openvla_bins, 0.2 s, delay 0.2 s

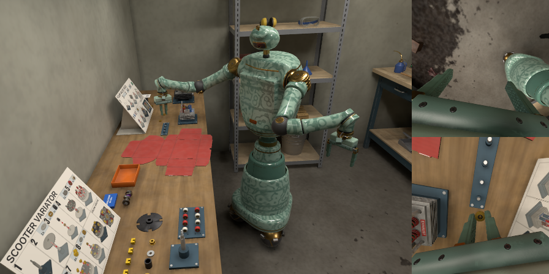R -287 -165 1981, 2 90 44, -90 21 -39, 19. L 638 104 1377, 4 89 46, -61 -34 72, 110. Base. Camera 832, -4 -89 -46

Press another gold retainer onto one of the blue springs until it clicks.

154 104 123 129 142 135 0 128 128 128 128 128 128 255 128 128 128
